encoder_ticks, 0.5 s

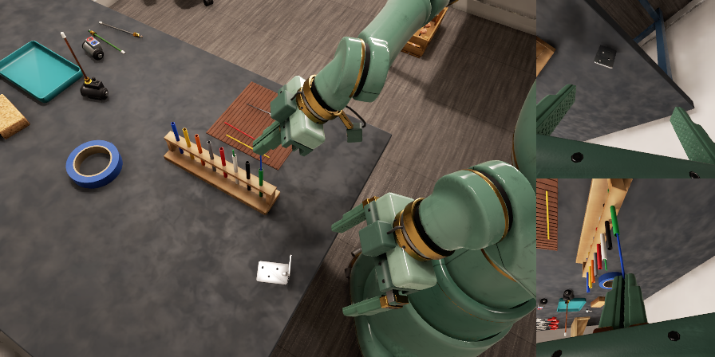R joints 32 25 -56 98 32 -87 83, 507 -125 192, 62 0 -78, 0 100 0, 1. L joints 6 6 -36 114 27 -110 71, 392 88 192, 48 0 -88, 0 100 0, 110. Torso joints 515. Camera 517 250 705, -3 -52 -86, -100 4 1
2413,2327,1406,3160,2416,1062,2992,1,2114,2121,1639,3343,2350,795,2853,110,515

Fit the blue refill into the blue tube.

2451,2331,1464,3251,2533,906,3014,0,2114,2120,1639,3343,2350,794,2853,110,515
